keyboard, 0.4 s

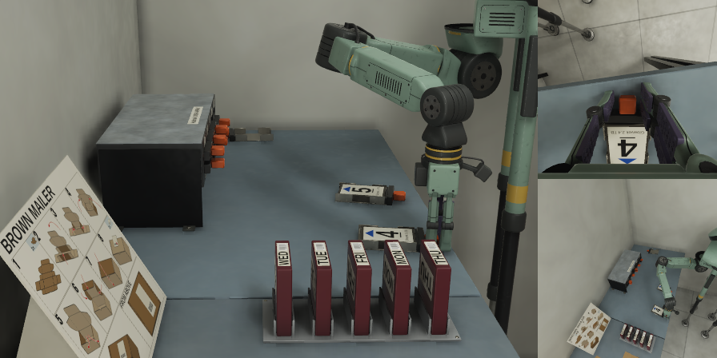R 309 529 1245, 1 100 0, -14 0 -99, 39. Base. Camera 549, 0 32 95, 100 0 0

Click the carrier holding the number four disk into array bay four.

> x27
